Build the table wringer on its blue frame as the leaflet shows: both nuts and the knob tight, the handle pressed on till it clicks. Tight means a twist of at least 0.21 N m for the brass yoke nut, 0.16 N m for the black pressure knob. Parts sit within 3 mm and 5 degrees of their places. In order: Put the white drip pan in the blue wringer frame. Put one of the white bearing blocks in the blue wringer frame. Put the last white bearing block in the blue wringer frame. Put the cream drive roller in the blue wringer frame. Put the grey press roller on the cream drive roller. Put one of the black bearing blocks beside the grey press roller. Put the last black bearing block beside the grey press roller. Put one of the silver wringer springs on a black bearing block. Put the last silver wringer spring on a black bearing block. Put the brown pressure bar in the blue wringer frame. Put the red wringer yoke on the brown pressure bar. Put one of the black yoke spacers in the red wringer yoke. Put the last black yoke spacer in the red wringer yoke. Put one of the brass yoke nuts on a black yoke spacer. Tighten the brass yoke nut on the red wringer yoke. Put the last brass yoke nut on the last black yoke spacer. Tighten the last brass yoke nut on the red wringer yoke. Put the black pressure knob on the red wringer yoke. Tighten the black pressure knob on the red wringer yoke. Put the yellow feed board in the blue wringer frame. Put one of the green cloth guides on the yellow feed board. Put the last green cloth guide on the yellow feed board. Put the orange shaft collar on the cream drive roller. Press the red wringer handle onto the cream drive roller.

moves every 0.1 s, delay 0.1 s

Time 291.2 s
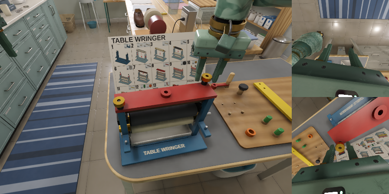C546 R545563329500600501401500513036e598507279 L400555340500600500507500600054e379516272 E507545

hold
R500500499500522500487
R501500499500545500500
R501500499500552500500
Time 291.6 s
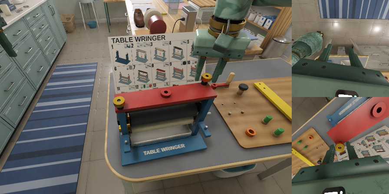C546 R546563329500600500407500536027e599507279 L400555340500600500507500600054e379516272 E507545

R499499500501552501500
R499499500501552501500
R499499500500552500496
R499499501500552500500
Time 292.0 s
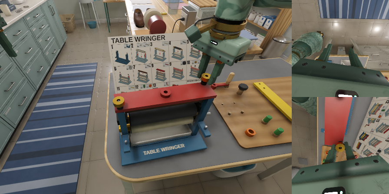C546 R546563329500600501461499592027e599509280 L400555340500600500507500600054e379516272 E507545

R498499501501552501500
R498499501501552501500
R499499502500552500500
R500499501500552500500
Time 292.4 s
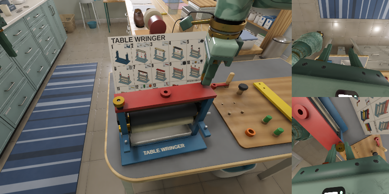C546 R545563328500600500540500592026e599510280 L400555340500600500507500600054e379516272 E507545

R500499502501552500500
R500499501501552500500
R500499501501552500500
R500499501501552501500
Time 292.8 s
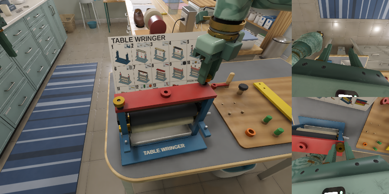C546 R545563328500600501594500535026e600512281 L400555340500600500507500600054e379516272 E507545

R500499501501552501500
R500499501500552500500
R500499501500552500500
R500499501501552500500
